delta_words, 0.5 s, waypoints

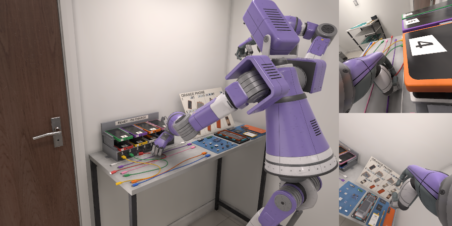R 432 97 1486, 0 100 0, -63 0 77, 11, tips 17 28 106, 17 66 108, 6 43 74, -10 40 66. L -67 582 1239, -25 96 16, 49 -1 87, 0, tips 18 -37 106, 19 -57 108, 7 -43 74, -10 -40 66. Base. Camera 1428, 0 27 96, 100 -1 0

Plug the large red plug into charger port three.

R up 1 away 1 tipaway 0 close 1t499500499i500500500m500500500r500500501 L down 2 away 1 tipaway 0t500496500i501508500m500499499r500500501 B500500500
